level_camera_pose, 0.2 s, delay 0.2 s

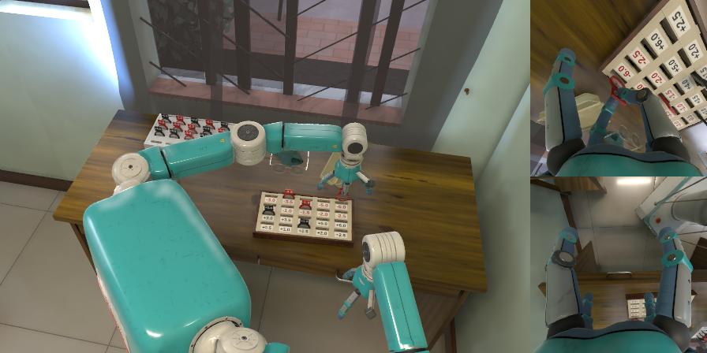R 239 1016 519, 0 100 0, -53 0 85, 126, tips 0 -73 123, 72 0 123, 0 72 123, -72 0 123. L 246 1105 932, 0 100 0, -12 0 -99, 0, tips 0 6 123, 75 0 122, 0 -6 123, -75 0 122. Base. Camera 1197, 0 75 67, 100 0 0
R560754380500600500447500585126t500500500i500500500m500500500r500500500 L562776483500600500488500401000t500500500i500500500m500500500r500500500 B500500500

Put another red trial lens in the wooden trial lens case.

L562779483500600500488500401000t500494496m500509494
